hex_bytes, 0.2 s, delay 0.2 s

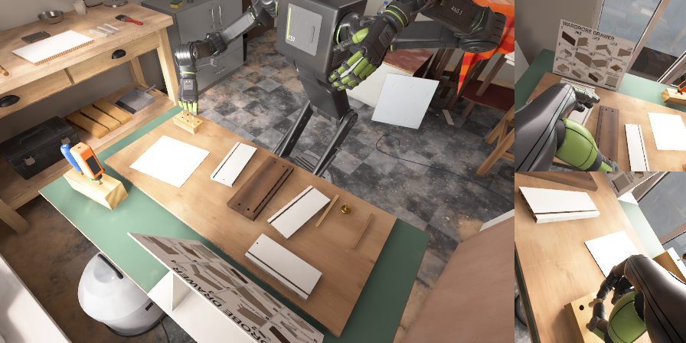R -236 684 927, -1 100 0, 7 0 -100, 0, tips 17 35 106, 19 53 108, 7 44 66, -10 40 59, -21 40 53. L 201 338 670, -68 68 27, 19 -19 96, 96, tips 15 12 123, 21 -106 124, 4 -106 125, -13 -107 122, -28 -104 102. Base. Camera 1594, 1 74 67, 100 -1 0

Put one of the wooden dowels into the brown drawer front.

800800800800800800FE880080080080080080080180D7FA800800800800800800800800800800800800000800800800800800800800800800800800800800800800800800800
